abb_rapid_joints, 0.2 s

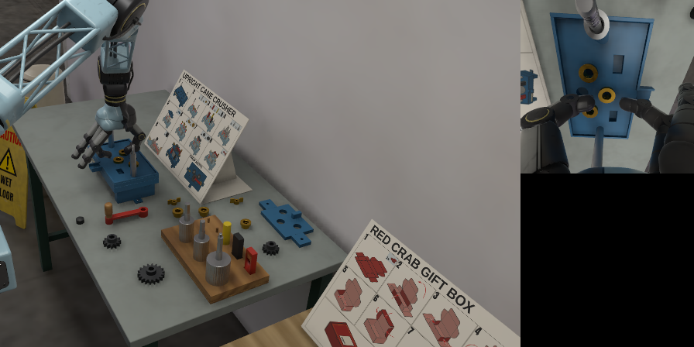R joints -24 64 35 83 -45 48 -104, 594 554 100, 1 0 -100, -100 1 -1, 38, tips 0 -32 158, 30 119 161, 0 30 161, -30 120 161. Torso joints 596. Base. Camera 86 -879 973, 51 69 -52, 83 -54 10
MoveAbsJ [-24.2,63.8,35.5,83.3,-45.3,47.5,-103.8], vmax, fine, tool0;
g_MoveTo 38.1;
Set_thumb [0.0,-31.8,158.4];
Set_index [30.3,119.3,161.5];
Set_middle [0.0,29.7,160.5];
Set_ring [-30.3,119.7,161.3];
Set_torso [596.3];
Set_base [0.0,0.0,0.0];

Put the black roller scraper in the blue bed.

MoveAbsJ [-23.8,62.5,36.1,83.7,-44.5,48.6,-104.2], vmax, fine, tool0;
g_MoveTo 39.5;
Set_thumb [0.0,-32.6,158.5];
Set_index [30.3,123.3,158.0];
Set_middle [0.0,30.0,160.4];
Set_ring [-30.3,124.0,157.3];
Set_base [0.1,0.0,0.0];
